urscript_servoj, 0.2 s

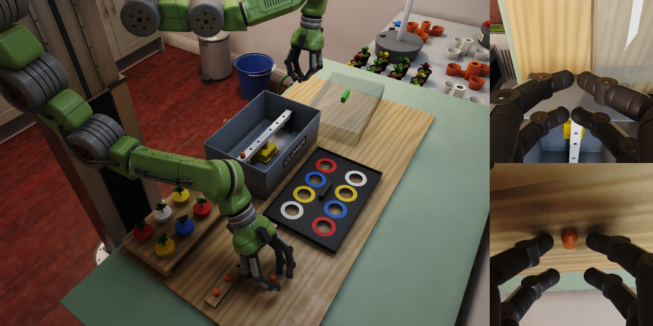R joints -13 9 19 67 145 71 96, 671 -125 36, 61 -10 -79, 17 99 0, 27, tips 18 -23 147, 18 21 147, -18 19 147, -18 -19 147. L joints 40 -14 86 35 128 151 -99, 415 423 161, 0 -21 -98, 100 0 0, 2, tips 18 12 143, 18 -6 146, -18 -9 144, -18 8 144. Torso joints 801. Base. Camera 857 -464 774, -43 56 -71, 82 58 -3
servoj([-0.2217, 0.1640, 0.3359, 1.1666, 2.5242, 1.2368, 1.6817]) # right
rq_move(200) # right
set_thumb([0.018, -0.023, 0.147]) # right
set_index([0.018, 0.021, 0.147]) # right
set_middle([-0.018, 0.019, 0.147]) # right
set_ring([-0.018, -0.019, 0.147]) # right
servoj([0.6931, -0.2466, 1.5000, 0.6063, 2.2277, 2.6323, -1.7205]) # left
rq_move(251) # left
set_thumb([0.018, 0.012, 0.143]) # left
set_index([0.018, -0.006, 0.146]) # left
set_middle([-0.018, -0.009, 0.144]) # left
set_ring([-0.018, 0.008, 0.144]) # left
set_torso([0.801])
set_base([0.000, 0.000, 0.0000])

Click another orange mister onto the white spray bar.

servoj([-0.2508, 0.0843, 0.2964, 1.2428, 2.4630, 1.0299, 1.8524]) # right
rq_move(204) # right
set_thumb([0.019, -0.022, 0.147]) # right
set_middle([-0.018, 0.020, 0.146]) # right
set_ring([-0.018, -0.020, 0.146]) # right
servoj([0.6921, -0.2443, 1.4972, 0.6067, 2.2285, 2.6311, -1.7186]) # left
rq_move(255) # left
set_thumb([0.018, -0.015, 0.128]) # left
set_index([0.018, 0.029, 0.117]) # left
set_middle([-0.018, 0.025, 0.118]) # left
set_ring([-0.018, -0.026, 0.118]) # left
set_base([0.000, 0.000, -0.0003])
